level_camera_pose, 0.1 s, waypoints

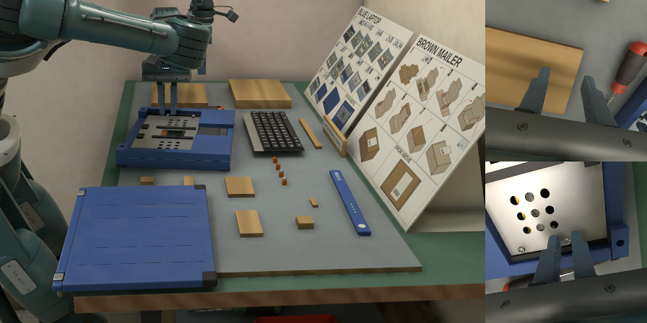R -163 449 1441, 1 100 1, -100 1 2, 15. L -96 393 1639, 0 100 0, 12 0 -99, 39. Base. Camera 506, 1 37 93, 100 -3 0
R459612610501600501400501502015 L476598660500600500512500401039 B500500500

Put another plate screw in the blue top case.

R460609610500600500400500502015 L476598660500600500512500401040
